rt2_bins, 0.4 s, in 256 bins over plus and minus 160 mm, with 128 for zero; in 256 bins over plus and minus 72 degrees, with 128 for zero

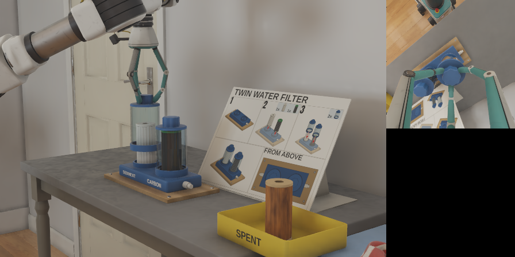R 511 -238 241, 2 1 -100, 94 34 2, 40, tips 0 -25 198, 24 14 199, -22 15 199. Camera -492 -1642 444, 64 75 -17, 76 -65 -1

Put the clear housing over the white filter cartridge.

0 127 128 110 128 128 128 218 128 128 128 128 128 128 128 128 128
